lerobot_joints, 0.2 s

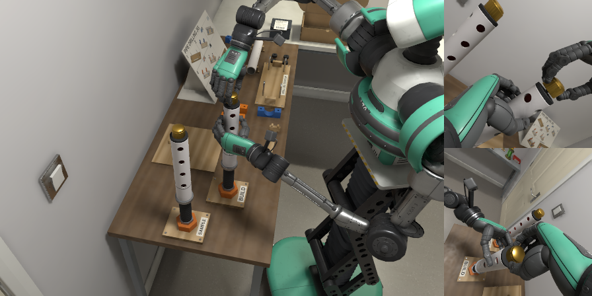R joints 122 65 -111 120 102 -54 3, 424 -149 454, 0 -1 -100, 66 75 0, 29, tips 14 23 124, 21 68 126, 4 68 125, -12 62 122, -27 65 109. L joints 11 12 -39 105 59 -20 50, 428 -147 369, -5 -100 2, -100 5 0, 42, tips 15 -15 124, 21 -71 126, 4 -72 126, -12 -72 122, -27 -69 109. Torso joints 445. Base. Camera 588 718 1114, -11 -70 -70, -99 14 1
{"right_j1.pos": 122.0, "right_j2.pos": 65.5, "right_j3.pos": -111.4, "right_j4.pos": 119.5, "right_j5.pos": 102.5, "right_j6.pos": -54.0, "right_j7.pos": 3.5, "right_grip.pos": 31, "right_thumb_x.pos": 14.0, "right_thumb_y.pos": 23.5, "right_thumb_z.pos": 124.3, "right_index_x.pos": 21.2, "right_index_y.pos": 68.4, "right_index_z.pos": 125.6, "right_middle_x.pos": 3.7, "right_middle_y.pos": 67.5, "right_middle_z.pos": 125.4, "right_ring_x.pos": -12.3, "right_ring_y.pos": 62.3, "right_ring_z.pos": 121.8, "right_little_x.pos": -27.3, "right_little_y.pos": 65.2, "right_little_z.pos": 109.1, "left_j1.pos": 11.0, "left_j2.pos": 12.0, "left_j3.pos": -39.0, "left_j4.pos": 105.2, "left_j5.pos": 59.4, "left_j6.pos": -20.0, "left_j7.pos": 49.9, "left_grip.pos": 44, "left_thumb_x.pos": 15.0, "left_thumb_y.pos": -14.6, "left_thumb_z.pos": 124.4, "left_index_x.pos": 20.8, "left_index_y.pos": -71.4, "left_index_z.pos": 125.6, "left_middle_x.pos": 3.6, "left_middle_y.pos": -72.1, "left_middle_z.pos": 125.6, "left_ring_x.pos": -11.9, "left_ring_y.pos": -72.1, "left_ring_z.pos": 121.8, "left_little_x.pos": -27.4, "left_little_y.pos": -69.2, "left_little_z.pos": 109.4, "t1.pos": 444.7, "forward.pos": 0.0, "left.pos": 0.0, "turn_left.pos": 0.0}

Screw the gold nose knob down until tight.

{"right_j1.pos": 128.1, "right_j2.pos": 63.1, "right_j3.pos": -116.1, "right_j4.pos": 126.1, "right_j5.pos": 84.5, "right_j6.pos": -57.6, "right_j7.pos": 41.0, "right_grip.pos": 15, "right_thumb_x.pos": 16.5, "right_thumb_y.pos": 38.5, "right_thumb_z.pos": 120.8, "right_index_x.pos": 20.2, "right_index_y.pos": 59.8, "right_index_z.pos": 123.6, "right_middle_x.pos": 3.7, "right_middle_y.pos": 63.4, "right_middle_z.pos": 124.0, "right_ring_x.pos": -12.3, "right_ring_y.pos": 62.4, "right_ring_z.pos": 121.7, "right_little_x.pos": -27.3, "right_little_y.pos": 65.0, "right_little_z.pos": 109.1, "left_j1.pos": 10.9, "left_j2.pos": 11.9, "left_j3.pos": -38.8, "left_j4.pos": 105.2, "left_j5.pos": 59.3, "left_j6.pos": -20.2, "left_j7.pos": 50.2, "left_grip.pos": 28, "left_thumb_x.pos": 16.0, "left_thumb_y.pos": -47.8, "left_thumb_z.pos": 116.3, "left_index_x.pos": 20.3, "left_index_y.pos": -54.1, "left_index_z.pos": 120.7, "left_middle_x.pos": 4.1, "left_middle_y.pos": -62.7, "left_middle_z.pos": 122.8, "left_ring_x.pos": -11.6, "left_ring_y.pos": -66.6, "left_ring_z.pos": 120.8, "left_little_x.pos": -27.6, "left_little_y.pos": -67.0, "left_little_z.pos": 109.0, "t1.pos": 444.5, "forward.pos": 0.0, "left.pos": 0.1, "turn_left.pos": 0.0}
